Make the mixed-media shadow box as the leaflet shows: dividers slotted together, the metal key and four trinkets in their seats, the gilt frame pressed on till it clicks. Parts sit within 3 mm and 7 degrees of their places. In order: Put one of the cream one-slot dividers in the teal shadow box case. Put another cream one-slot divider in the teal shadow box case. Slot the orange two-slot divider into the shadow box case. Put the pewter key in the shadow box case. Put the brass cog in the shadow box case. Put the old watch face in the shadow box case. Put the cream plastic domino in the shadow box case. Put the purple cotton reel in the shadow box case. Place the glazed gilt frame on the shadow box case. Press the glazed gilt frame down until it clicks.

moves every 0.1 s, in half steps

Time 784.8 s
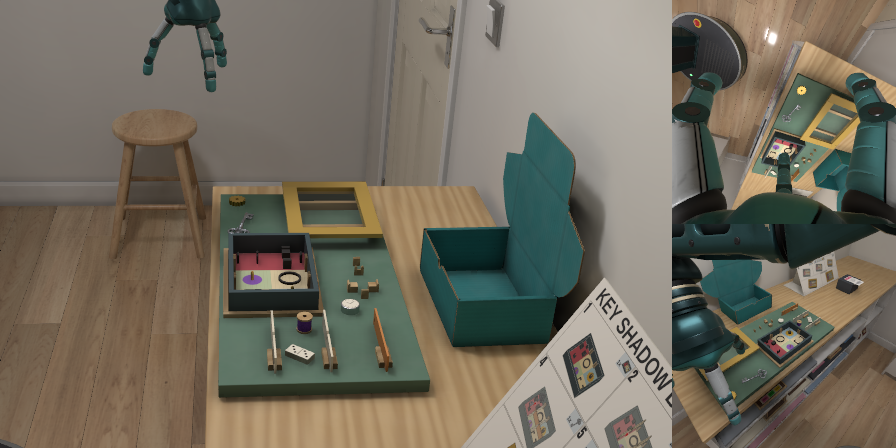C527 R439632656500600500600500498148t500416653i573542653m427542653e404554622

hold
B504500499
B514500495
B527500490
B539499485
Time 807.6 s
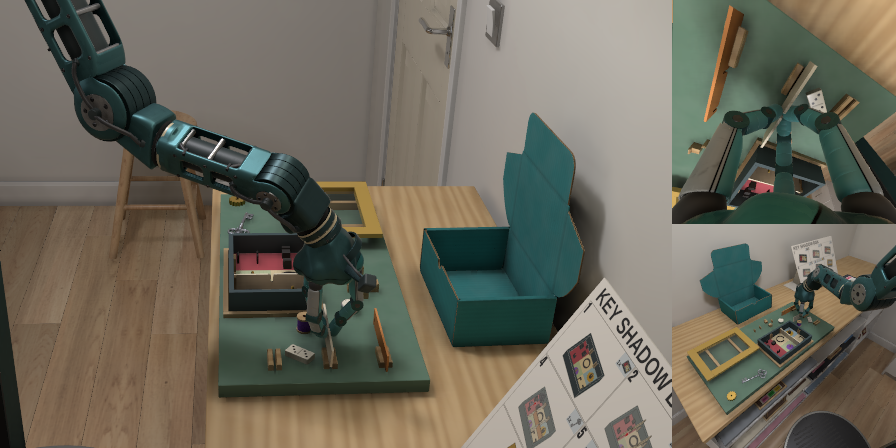C527 R504686531500600500401500490000t500489653i506503651m494504652e427612553

R499452501500498500500
R497448508499492501500
R493450518499484501500
R483466539501466501500
R472482560501448501500
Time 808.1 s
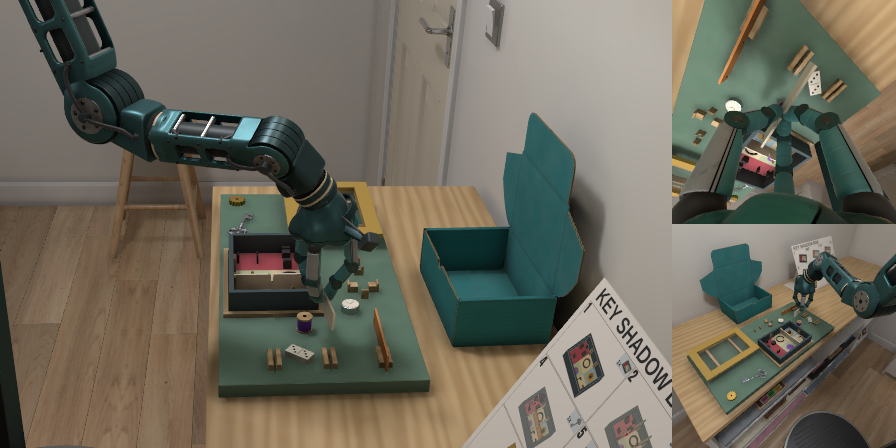C527 R501675537500600500404500471000t500489653i506503651m494504652e423614555

R464492580501430501500
R456498593501418501500
R455500597501414501500
R455500597501414501500
R455502600501412501500
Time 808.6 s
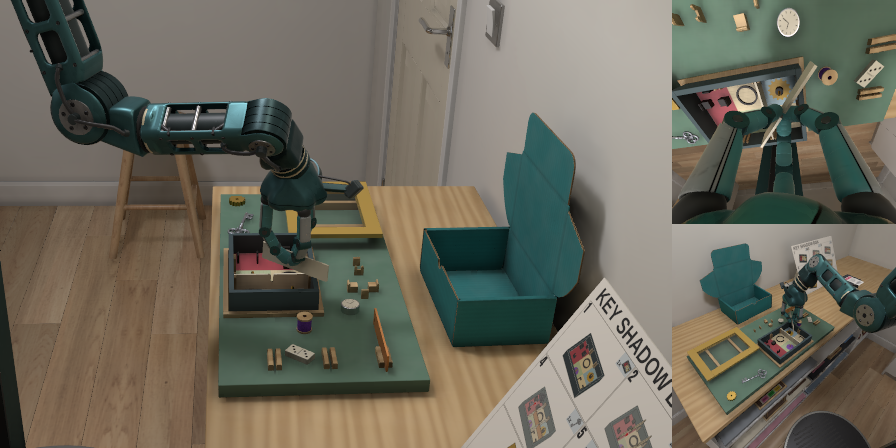C527 R489674562500600499452499412000t500489653i506503651m494504652e416617561

R456502598503414500500
R459502587503424500500
R467502572501436501500
R478506549501456501500
R488512528501476501500
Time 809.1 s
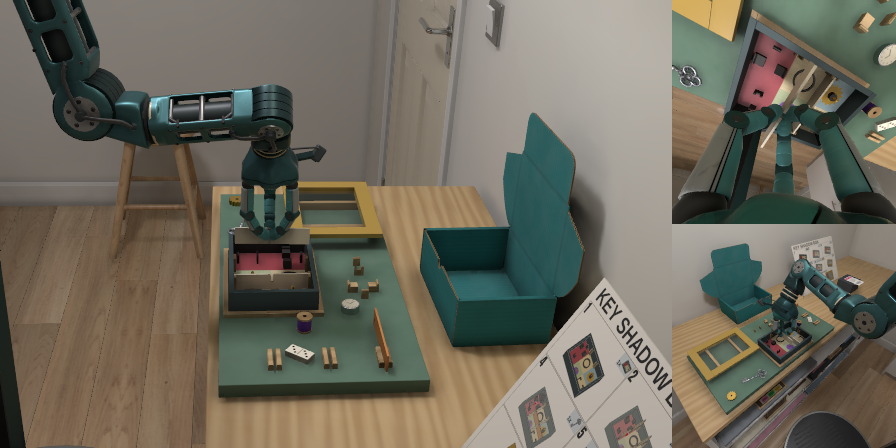C527 R479675581501600499508499400000t500489653i506503651m494504652e415618566

R494510511501490501500
R499502501501496501500
hold
R500500500
hold
hold
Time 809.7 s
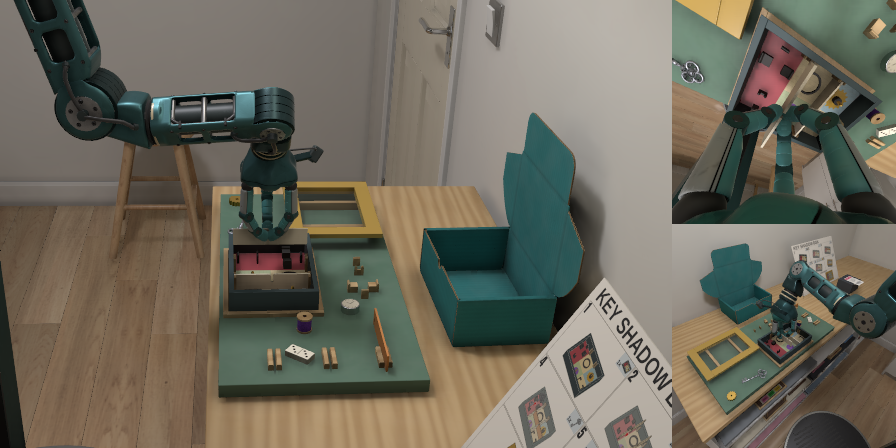C527 R479676582500600500512500401000t500489653i506503651m494504652e415618566

R501504499506502506500
R503508497513504510500
R503510497510504507500
R501510499504502504500
R500508500500500503500
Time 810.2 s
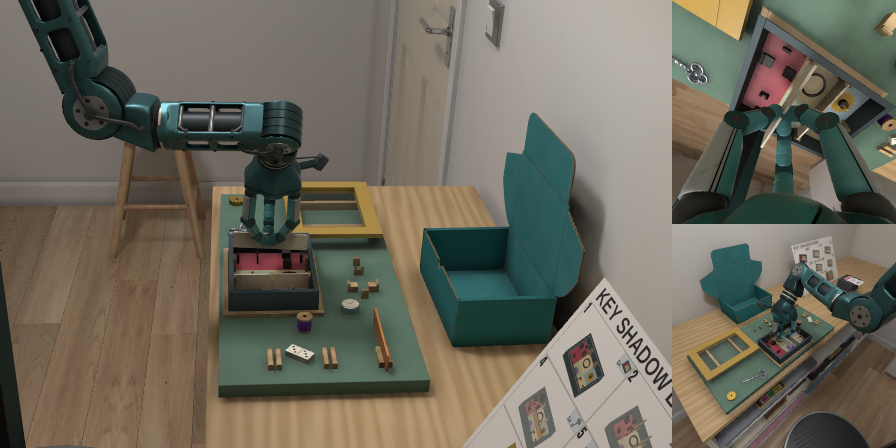C527 R479678582494600506509507401000t500489653i506503651m494504652e418617565

R500508500
R500508500
R503506500
R504504499
R503506500500500497500
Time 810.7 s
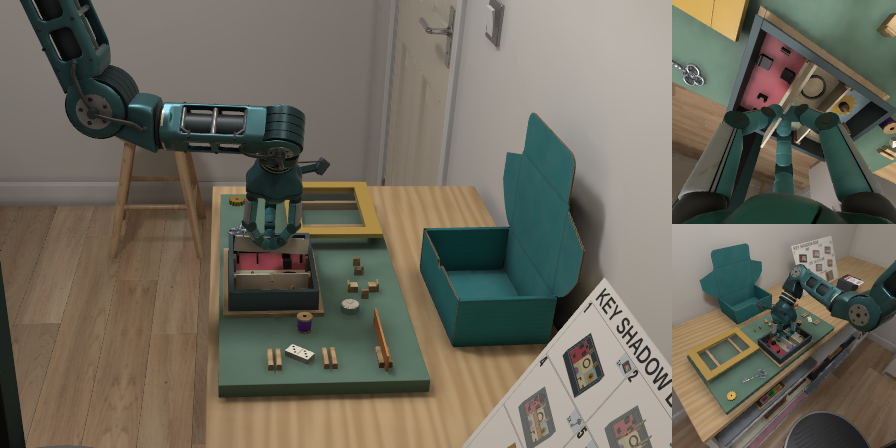C527 R480680582494600506509506401000t500489653i506503651m494504652e419616565

R500506500
R499508501500500497500
R497510500500500494500
R497512500502500493500
R499514499500500494500
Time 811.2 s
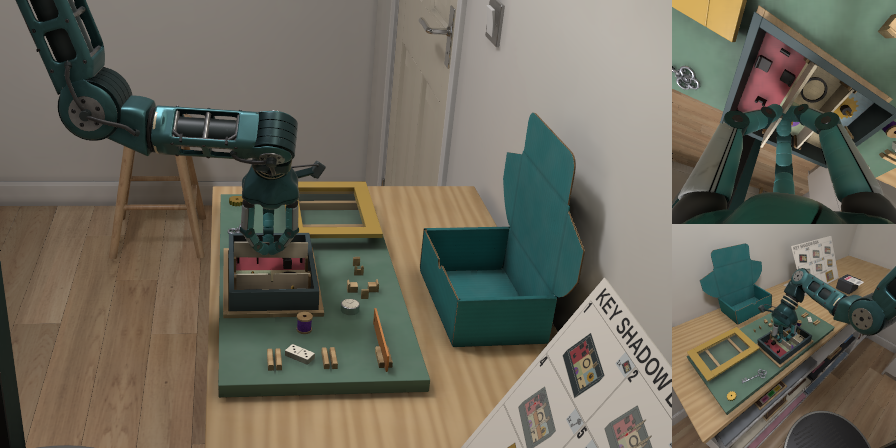C527 R479682582499600506510506401000t500489653i506503651m494504652e417617565

R499516499501500496500
R497520500500500497500
R497522500
R499518501
R500512500
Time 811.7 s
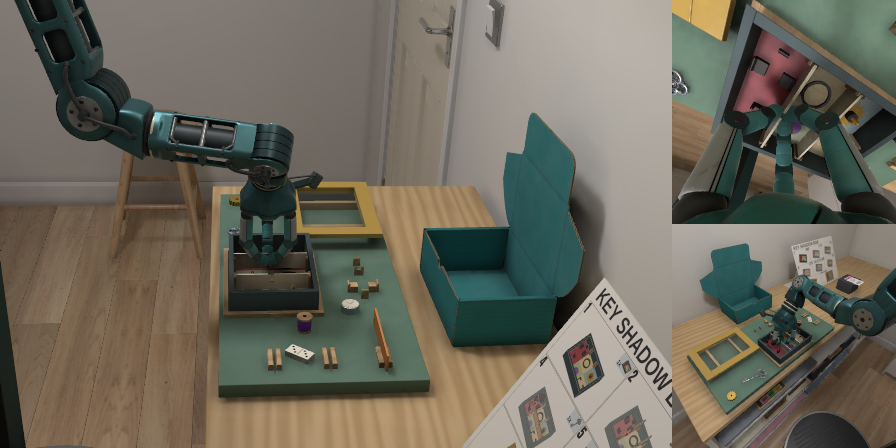C527 R479687582500600506510506401000t500489653i506503651m494504652e416617565

R500508500
R500506500
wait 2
Rt500512494i489494493m511493493
Rt500504498i496498498m504498498
Rt500499500i501500500m499500500
Rt500499500i501501500m499501500
Rt500499500i502501500m498501500
Rt500498500m498501500
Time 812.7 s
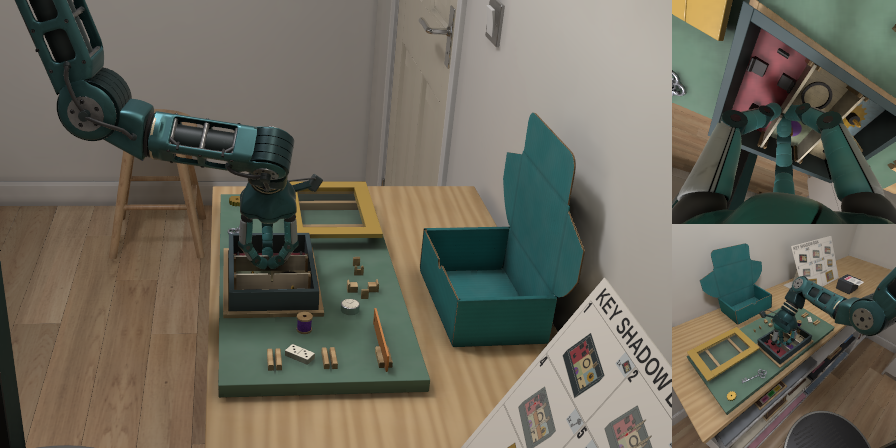C527 R479688582500600506510506401005t500487654i508505652m492505652e416617565

Rt500495499i505503500m494503500
Rt500493499i509505500m491505500
Rt500496499
Ri505503501m496502501
Rt500501500i501501501
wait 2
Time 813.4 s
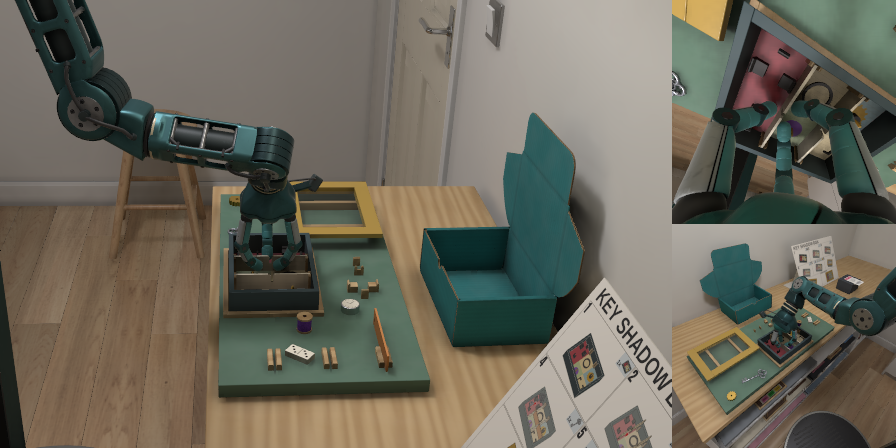C527 R479688582500600506510506401021t500482652i516509653m484509653e416617565

hold
R500492500
R500480500501500499500
R500464500501500496500
R497448500502498493500
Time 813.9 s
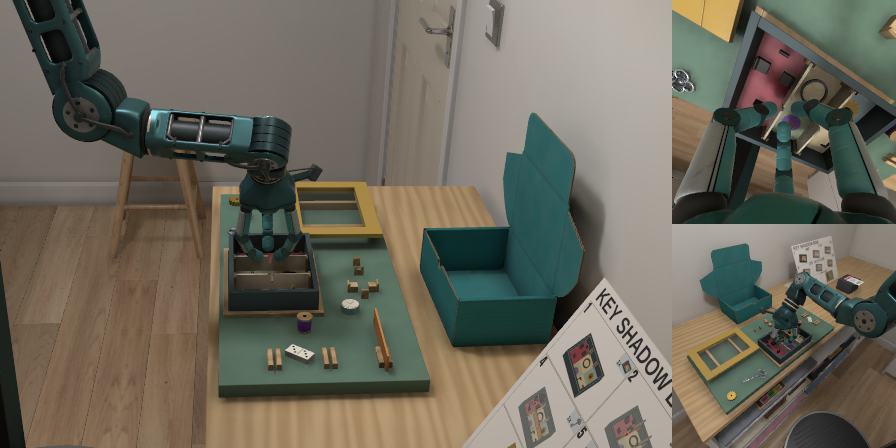C527 R479683582503600507510507401020t500482652i516509653m484509653e415618565

R497438500502494484500
R497436500502486476500
R496434499500476460500
R496436499499466448500
R494450500492454449500
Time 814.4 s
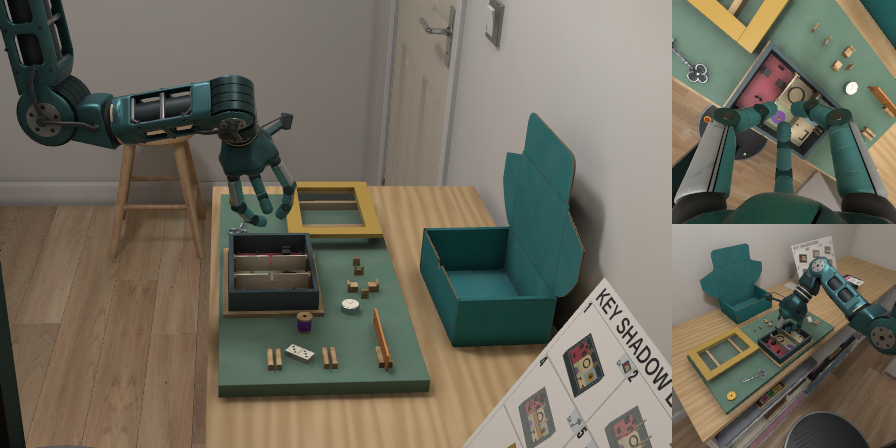C527 R479665582534593512533500405020t500482652i516509653m484509653e402620565

R496468501482446456500
R499486501472438460500
R500498500462432461500
R500498500452426465500
R499494501445424470500
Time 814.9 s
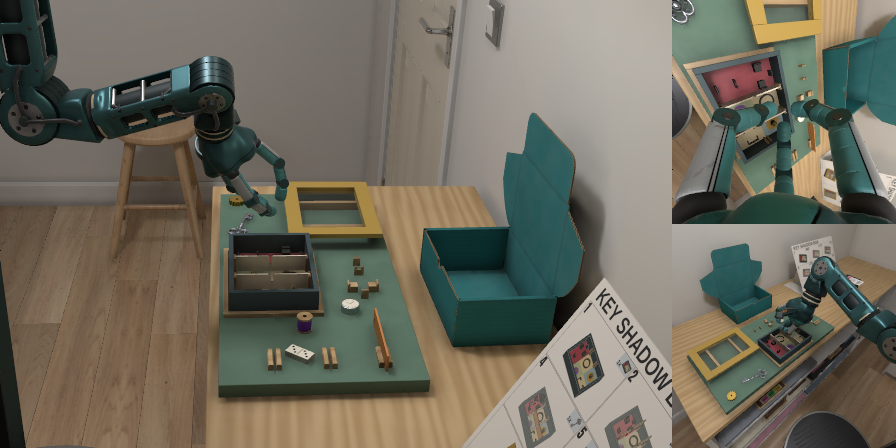C527 R479661582558580513574455450020t500482652i516509653m484509653e394621566

R499492501441424477500
R499492501438426479500
R501494501438428482500
R501500499435428488500
R510504490434428495500
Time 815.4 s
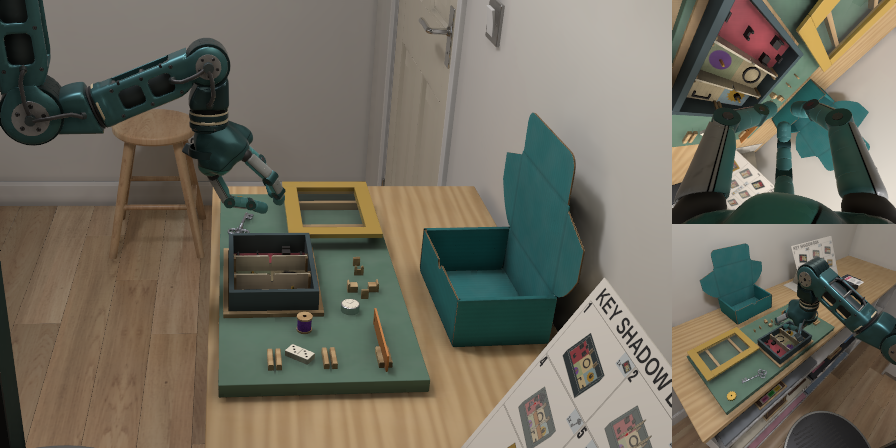C527 R479660582563577511569438538020t500482652i516509653m484509653e393621567

R523506480432428505500
R543508464431426512500
R560508447432424516500
R574502433437420525500
R584496423444418535500
